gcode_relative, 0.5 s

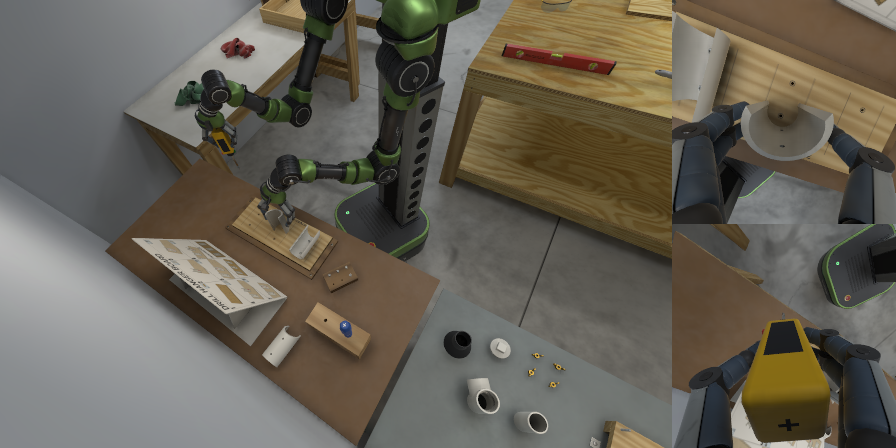R 587 -150 1094, -1 0 -100, -92 39 1, 35, tips 0 -25 144, 12 27 146, -12 27 146. L 549 146 934, 23 21 -95, 68 -73 0, 71, tips 0 45 145, 12 -44 147, -12 -44 147. Base. Camera 565 839 1907, -16 -49 -86, -87 49 -11

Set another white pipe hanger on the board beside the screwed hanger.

T1 G91 G1 X0.0 Y0.0 Z0.0 A0.0 B0.0 C0.0 S20.2
T2 G91 G1 X2.5 Y2.4 Z-0.2 A-20.7 B20.9 C-3.9 S72.1
